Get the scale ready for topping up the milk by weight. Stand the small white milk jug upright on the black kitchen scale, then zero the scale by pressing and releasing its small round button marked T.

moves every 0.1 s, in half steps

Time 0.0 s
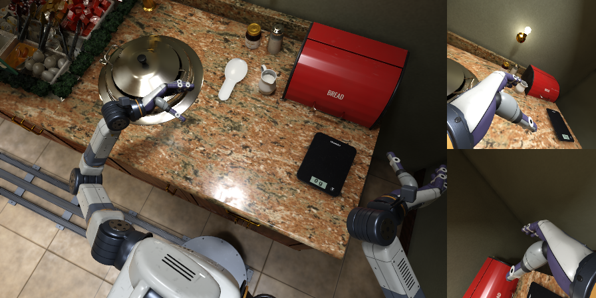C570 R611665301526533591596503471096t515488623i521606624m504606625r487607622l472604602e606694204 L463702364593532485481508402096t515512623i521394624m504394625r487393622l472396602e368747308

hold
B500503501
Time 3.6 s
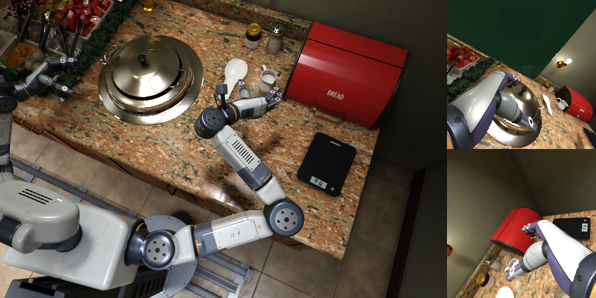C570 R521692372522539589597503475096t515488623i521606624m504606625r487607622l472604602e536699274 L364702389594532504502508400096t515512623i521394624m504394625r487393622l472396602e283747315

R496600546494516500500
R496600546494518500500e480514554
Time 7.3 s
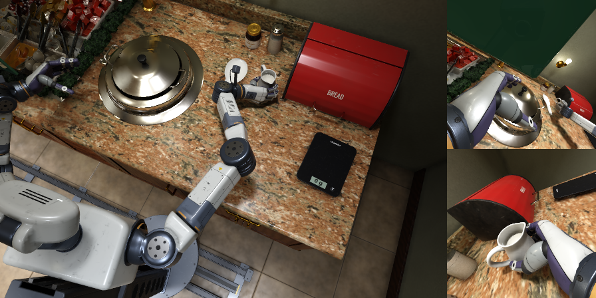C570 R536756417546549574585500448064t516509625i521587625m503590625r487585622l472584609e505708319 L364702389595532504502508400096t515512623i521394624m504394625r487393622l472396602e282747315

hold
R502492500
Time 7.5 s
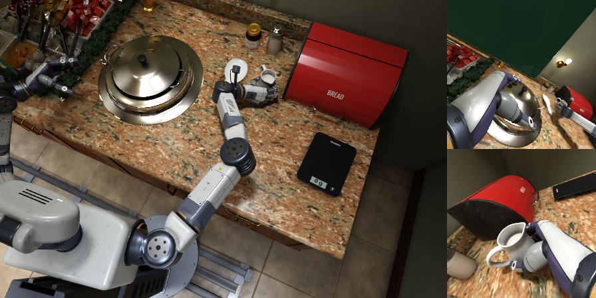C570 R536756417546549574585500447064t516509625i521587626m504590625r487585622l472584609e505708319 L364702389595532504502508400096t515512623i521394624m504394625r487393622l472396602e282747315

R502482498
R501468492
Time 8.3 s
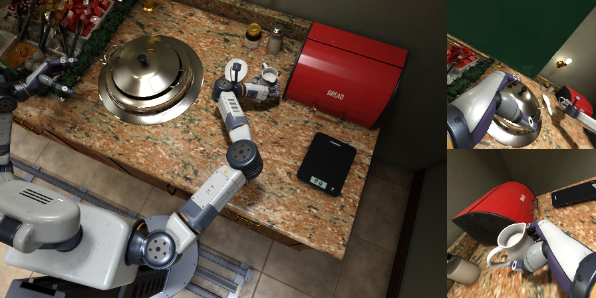C570 R536747413546549574585500447064t515509625i521586626m503590625r487585622l472584609e510703315 L364702389594532504502508400096t515512623i521394624m504394625r487393622l472396602e282747315

hold
hold
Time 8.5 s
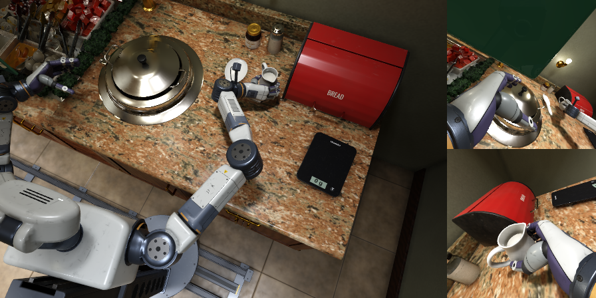C570 R536747413546549574585500447064t515509625i521586626m503590625r487585622l472584609e510703315 L364702389594532504502508400096t515512623i521394624m504394625r487393622l472396602e282747315

hold
R499490486500502500500
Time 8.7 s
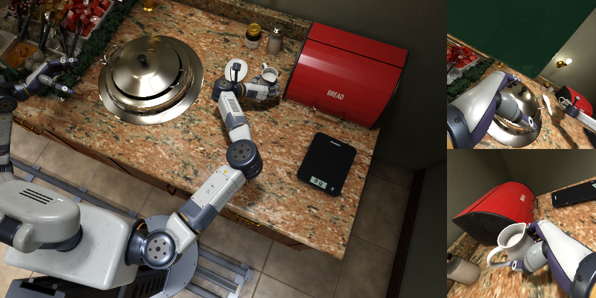C570 R536747413546549574585500447064t515509625i521586626m503590625r487585622l472584609e510703315 L364702389594532504502508400096t515512623i521394624m504394625r487393622l472396602e282747315

R500482470500504500500
R510474449500508500500
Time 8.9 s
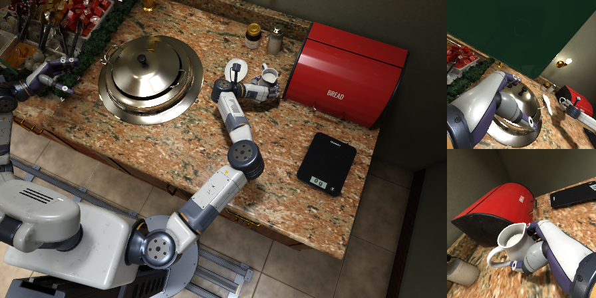C570 R536746411547549573584500446064t515509625i521586626m503590625r487585622l472584609e512702314 L364702390594532504502508400096t515512623i521394624m504394625r487393622l472396602e282747315

R523474434500512500500
R544480420500516500500
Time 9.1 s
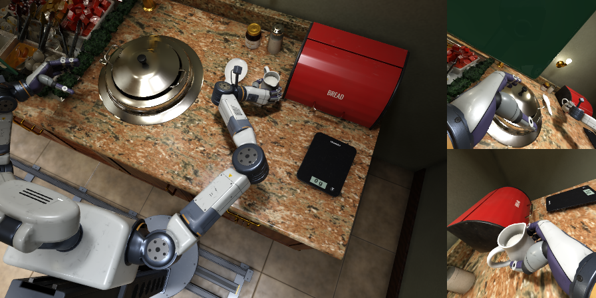C570 R538743405550549572582500443064t515509625i521586626m503590625r487585622l472584609e516700310 L364702389595532504502508400096t515512623i521394624m504394625r487393622l472396602e282747315

R560484415500518500500
R571490410500518500500
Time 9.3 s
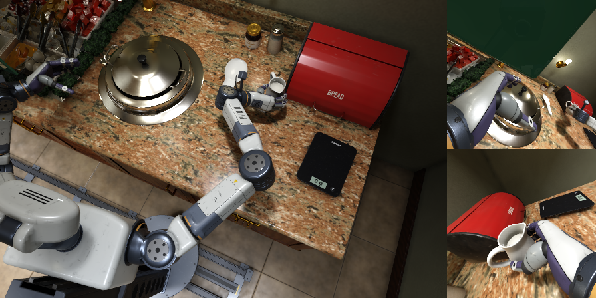C570 R542742398553549569580500440064t515509625i521586626m503590625r487585622l472584609e520699304 L364702389595532504502508400096t515512623i521394624m504394625r487393622l472396602e282747315

R573490410500518500500
R573492410500518500500
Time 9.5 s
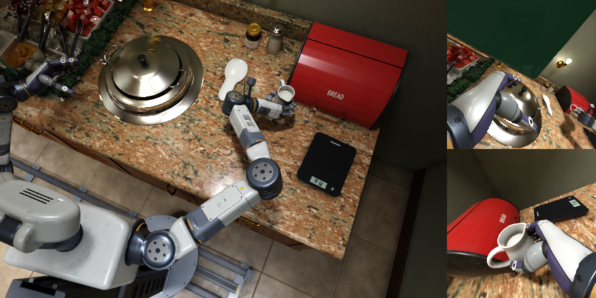C570 R552741387558549565575500434064t515509625i521586626m503590625r487585622l472584609e525698297 L364702389594532504502508400096t515512623i521394624m504394625r487393622l472396602e282747315

R569492412500520500500
R571496410500520500500e533494435
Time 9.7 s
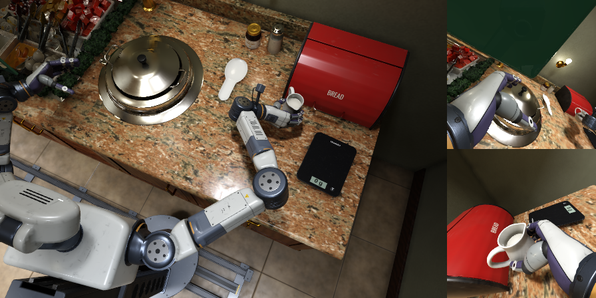C570 R559741378562549561570500429064t515509625i521586626m503590625r487585622l472584609e529698291 L364702389595532504502508400096t515512623i521394624m504394625r487393622l472396602e282747315

R571496410500520500500
R571498410500518500500
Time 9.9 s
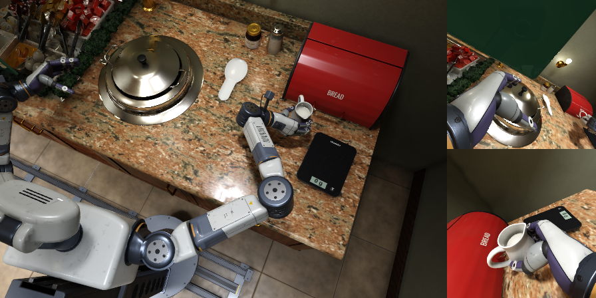C570 R566741369566549557566500425064t515509625i521586626m503590625r487585622l472584609e532698284 L364702389594532504502508400096t515512623i521394624m504394625r487393622l472396602e282747315

R573500410500520500500
R573502412500520500500
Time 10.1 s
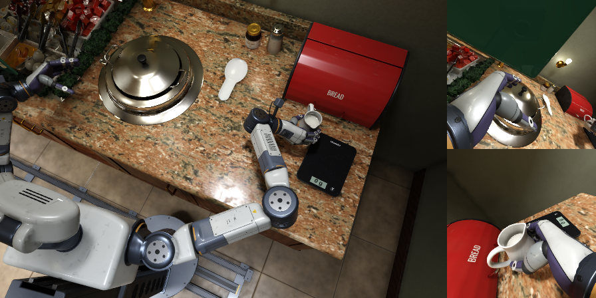C570 R573741360569549553561500421064t515509625i521586626m503590625r487585622l472584609e535698278 L364702389594532504502508400096t515512623i521394624m504394625r487393622l472396602e282747315

R571502412500520500500
R564504419500518500500
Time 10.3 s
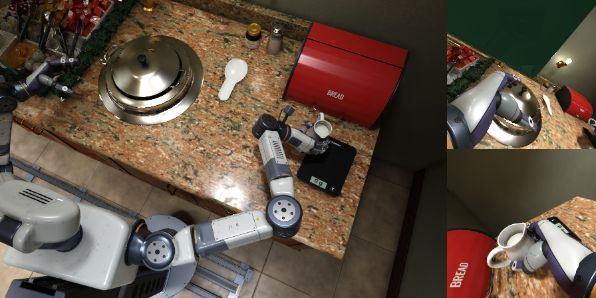C570 R581742351573549548555500417064t515509625i521586626m503590625r487585622l472584609e536699272 L364702389594532504502508400096t515512623i521394624m504394625r487393622l472396602e282747315

R558508425500514500500
R547516440500510500500
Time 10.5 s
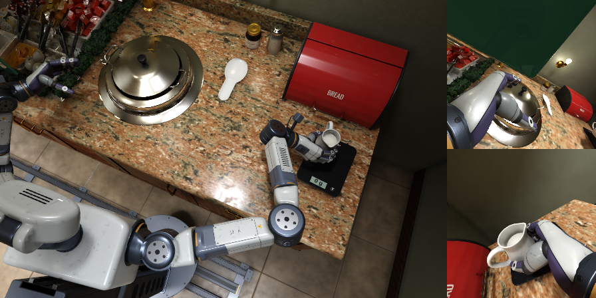C570 R587742343575550544551500414064t515509625i521586626m503590625r487585622l472584609e537700266 L364702389594532504502508400096t515512623i521394624m504394625r487393622l472396602e282747315

R536522451500508500500i499474496r502493499
R522528468
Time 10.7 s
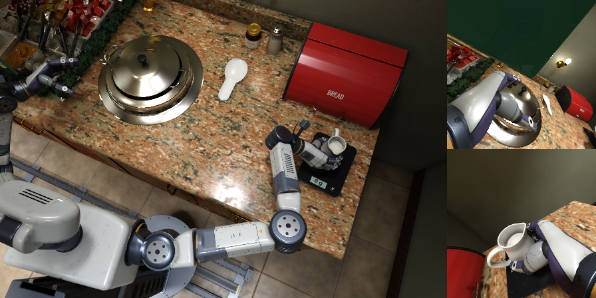C570 R591745338576550542548500412064t515509625i521586625m503590625r487585622l472584609e538701263 L364702389594532504502508400096t515512623i521394624m504394625r487393622l472396602e282747315

R511530481
R504526494
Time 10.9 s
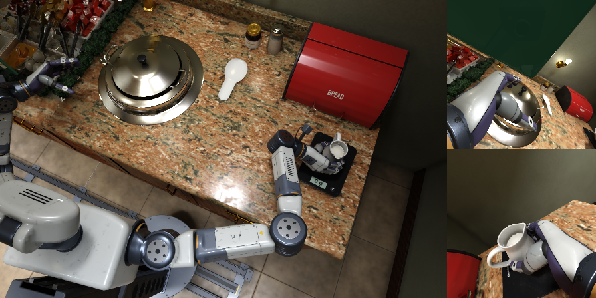C570 R593748336576550541548500412064t515509625i521586625m503590625r488585622l472584609e538702262 L364702389594533504502508400096t515512623i521394624m504394625r487393622l472396602e282747315

R500518498
R498512500
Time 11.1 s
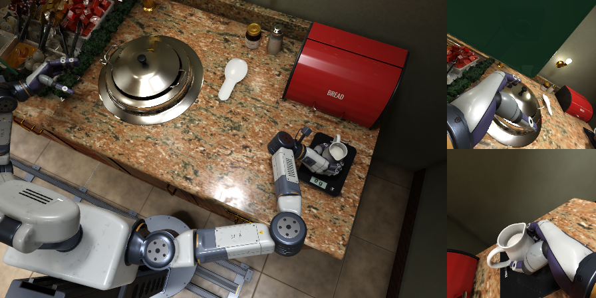C570 R593750336576550541548500412064t515509625i521586625m503590625r488585622l472584609e538703262 L364702389594533504502508400096t515512623i521394624m504394625r487393622l472396602e282747315

R498508500
hold
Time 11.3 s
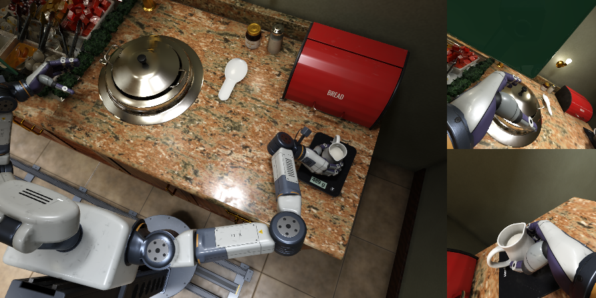C570 R593751336577549541548500412064t516509625i521586625m504590625r488585622l472584609e538703262 L364702389594532504502508400096t515512623i521394624m504394625r487393622l472396602e282747315

R498502500
hold
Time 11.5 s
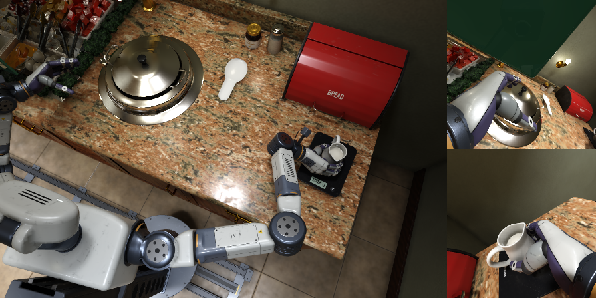C570 R593751336576549542548500412064t516509625i521586625m504589625r488585622l472584609e538703262 L364701389594532504502508400096t515512623i521394624m504394625r487393622l472396602e282747315

hold
hold
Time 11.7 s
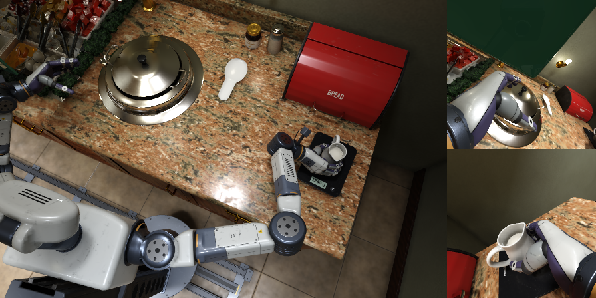C570 R593751336576549541548500412064t516509625i521586625m504589625r488585621l472584609e538703262 L364702389594532504502508400096t515512623i521394624m504394625r487393622l472396602e282747315

R502502500t500524497i499487500m501492500r500497500
Rt500501500i500500501m500500501r500500501
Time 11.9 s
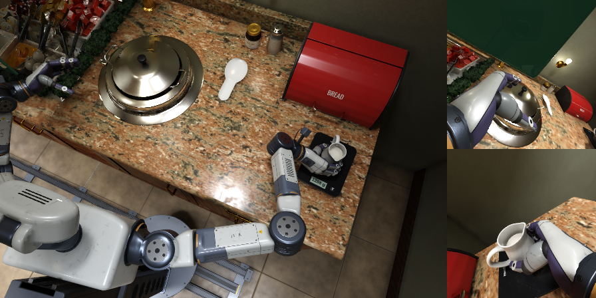C570 R593751336576549541548500412064t516509625i521587625m504590625r488585621l472584609e538703262 L364702389595532504502508400096t515512623i521394624m504394625r487393622l472396602e282747315

Rt500498500i500502500m500502500r500502500l500502500
Rt500496500i500504500m500504500r500504500l500505500
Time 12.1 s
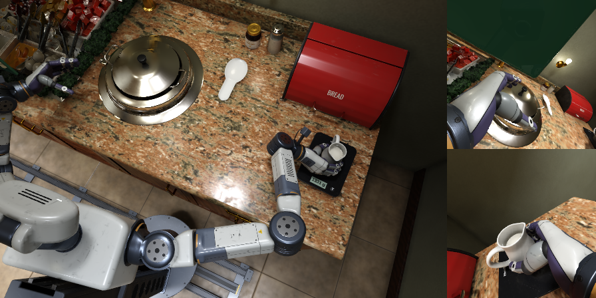C570 R593751336576549541548500412067t516507625i521588626m504591626r488586622l472584609e538703262 L364702389595532504502508400096t515512623i521394624m504394625r487393622l472396602e282747315

Rt500487499i500510499m500510499r500510499l500511498
Rt499483499i500511500m500513500r500513500l500513496
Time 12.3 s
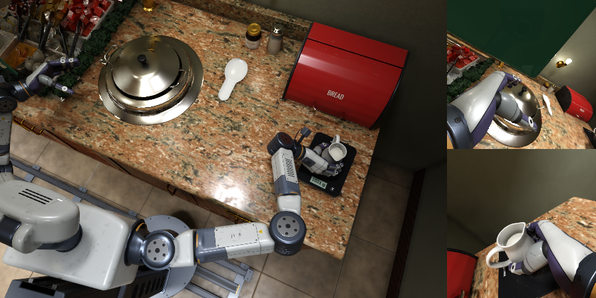C570 R593752336576550541548500412077t516502625i521593626m504595626r488591622l472591608e538703262 L364702389594532504502508400096t515512623i521394624m504394625r487393622l472396602e282747315

Rt499490500m500506500r500509500
Rt499499500i500502500m500499500
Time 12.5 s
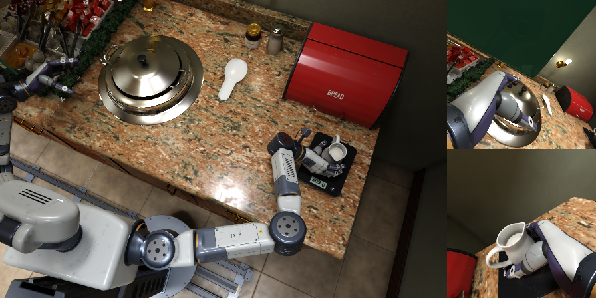C570 R593752336576550541548500412094t516492624i521599626m504602626r488598622l472597606e538703262 L364702389594532504502508400096t515512623i521394624m504394625r487393622l472396602e282747315

R492496497
R477490488498502500500
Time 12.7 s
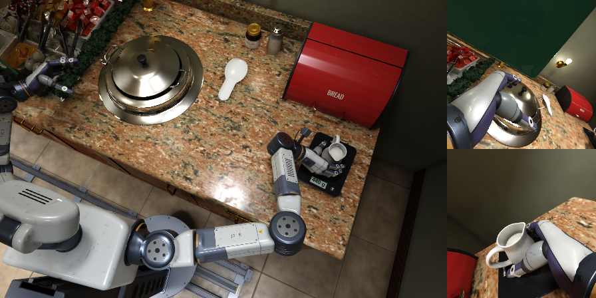C570 R593751336576550541548500412092t515493624i521600626m504600625r488600622l472599605e538703262 L364702389594532504502508400096t515512623i521394624m504394625r487393622l472396602e282747315

R460482475494504500500t500501500
R449476458490504501500
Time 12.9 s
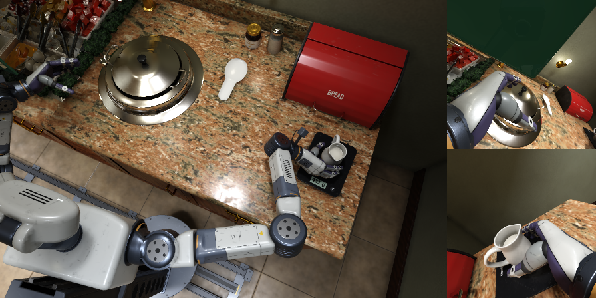C570 R589750333577550540547499412091t515494624i521600626m504600625r488600622l472599605e538703260 L364702389594532504502508400096t515512623i521394624m504394625r487393622l472396602e282747315

R455476439484506499500
R480484421476510500500
